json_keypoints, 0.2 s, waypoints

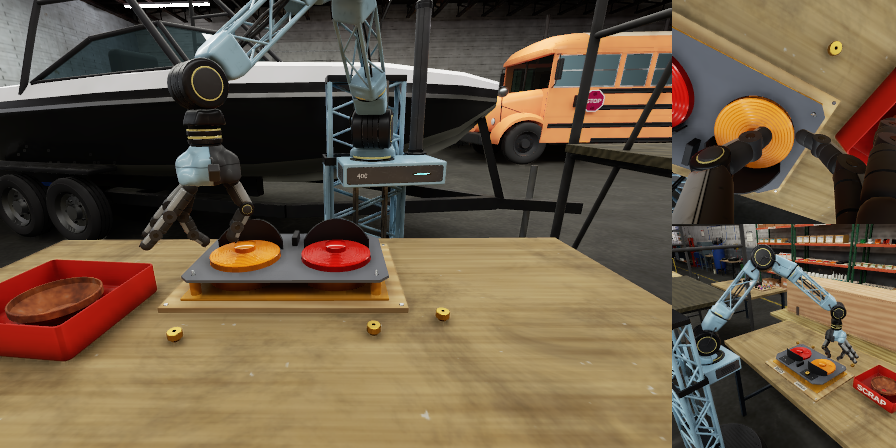R 607 -433 116, 0 0 -100, 28 -96 0, 31, tips 0 -28 176, 30 122 160, 0 26 178, -30 124 157. Base. Camera 1264 -262 341, -95 10 -31, 11 99 -1
{"arm": {"points": [607.5, -432.6, 235.8, 599.9, -408.1, 115.8, 614.2, -457.3, 115.8], "thumb": [0.0, -28.5, 176.0], "index": [30.3, 121.9, 159.5], "middle": [0.0, 26.0, 178.2], "ring": [-30.3, 124.4, 157.1]}, "base": [0.0, 0.0, 0.000]}

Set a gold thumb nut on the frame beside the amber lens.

{"arm": {"points": [656.5, -448.4, 219.3, 643.9, -427.6, 99.1, 670.0, -470.7, 99.5], "thumb": [0.0, -28.4, 176.1], "index": [30.3, 125.3, 156.3], "middle": [0.0, 24.7, 177.2], "ring": [-30.3, 124.5, 157.0]}, "base": [0.1, 0.0, 0.000]}
